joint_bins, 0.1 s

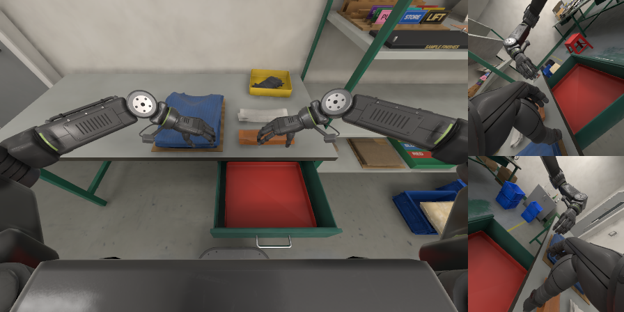R joints 86 60 -94 107 124 -49 -60, 463 -133 280, 7 19 -98, -1 98 19, 81, tips 13 -11 103, 18 89 104, 4 90 105, -10 90 102, -23 86 87. L joints 74 56 -79 108 113 -53 -51, 462 109 280, 7 -19 -98, 2 98 -19, 52, tips 13 -7 104, 18 -71 105, 3 -72 105, -11 -72 102, -23 -74 92. Torso joints 663. Base. Head 0 54. Camera 123 3 685, 58 0 -81, 0 -100 0

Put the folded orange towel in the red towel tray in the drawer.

128 128 128 128 128 128 128 255 128 128 128 128 128 128 128 128 128 128 128 128 128 128 128 128 128 128 128 128 128 128 164 128 128 128 128 128 128 128 128 128 128 128 128 128 128 128 128 138 118 128 128 128
